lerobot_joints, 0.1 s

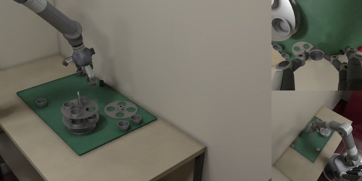R joints -10 36 11 100 -21 33 -84, 663 204 177, 26 10 -96, -24 97 3, 47, tips 0 -37 176, 30 98 175, 0 34 178, -30 102 174. Torso joints 842. Base. Camera 653 -1401 999, 13 86 -49, 99 -15 0
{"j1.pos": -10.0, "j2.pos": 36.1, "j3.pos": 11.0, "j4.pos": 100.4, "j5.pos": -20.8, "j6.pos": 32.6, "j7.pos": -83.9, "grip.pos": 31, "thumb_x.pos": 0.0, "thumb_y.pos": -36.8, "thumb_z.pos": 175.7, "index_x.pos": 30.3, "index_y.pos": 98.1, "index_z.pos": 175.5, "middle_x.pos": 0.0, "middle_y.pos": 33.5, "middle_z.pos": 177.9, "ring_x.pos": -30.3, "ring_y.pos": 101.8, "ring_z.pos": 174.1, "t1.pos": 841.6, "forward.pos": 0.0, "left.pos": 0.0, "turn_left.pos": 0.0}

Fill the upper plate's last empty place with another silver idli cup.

{"j1.pos": -10.0, "j2.pos": 33.1, "j3.pos": 6.3, "j4.pos": 103.6, "j5.pos": -18.2, "j6.pos": 32.3, "j7.pos": -80.5, "grip.pos": 21, "thumb_x.pos": 0.0, "thumb_y.pos": -21.1, "thumb_z.pos": 171.8, "index_x.pos": 30.3, "index_y.pos": 97.9, "index_z.pos": 175.6, "middle_x.pos": 0.0, "middle_y.pos": 10.5, "middle_z.pos": 171.7, "ring_x.pos": -30.3, "ring_y.pos": 108.6, "ring_z.pos": 169.8, "t1.pos": 841.4, "forward.pos": 0.0, "left.pos": 0.0, "turn_left.pos": 0.0}
